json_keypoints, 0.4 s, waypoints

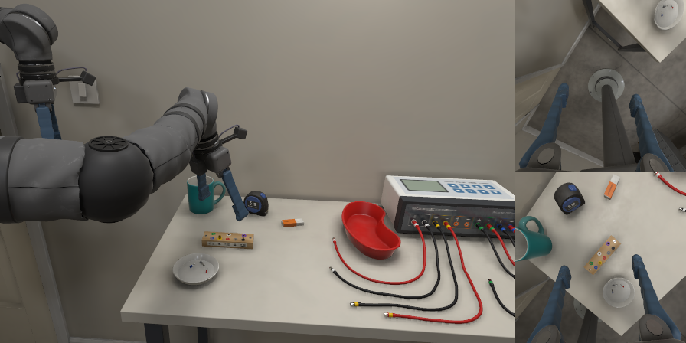R 689 -234 941, 26 0 -97, 1 -100 0, 124. L 416 11 1074, 0 0 -100, -35 -94 0, 124. Camera 202 -815 1347, 67 64 -39, 70 -72 2
{"right": {"points": [657.8, -234.1, 1056.8, 688.3, -161.7, 941.0, 689.9, -305.6, 940.9]}, "left": {"points": [415.8, 10.8, 1194.3, 390.5, -56.8, 1074.4, 441.1, 78.0, 1074.2]}}

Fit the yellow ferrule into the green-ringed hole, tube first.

{"right": {"points": [659.6, -231.9, 1027.1, 690.3, -179.6, 911.3, 691.5, -283.5, 911.3]}, "left": {"points": [415.8, 10.7, 1194.3, 390.4, -56.8, 1074.4, 441.0, 78.0, 1074.2]}}
